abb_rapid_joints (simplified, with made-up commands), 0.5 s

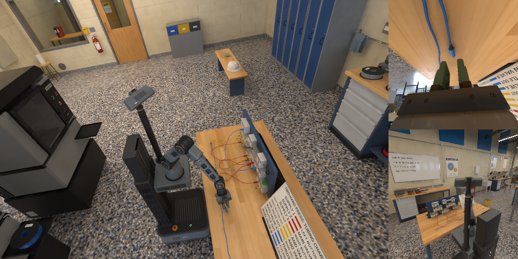R joints 39 32 113 -42 22 76, 404 -338 58, 9 -39 -92, 98 22 0, 20. Torso joints 470. Base. Camera 323 -980 1327, -3 76 -65, 98 -9 -15
MoveAbsJ [39.0,31.6,112.6,-41.6,22.0,75.7], v10, fine, tool0;
g_MoveTo 19.8;
Set_torso [470.1];
Set_base [0.0,0.0,0.0];

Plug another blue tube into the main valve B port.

MoveAbsJ [38.0,37.5,112.2,-52.7,19.9,91.1], v100, fine, tool0;
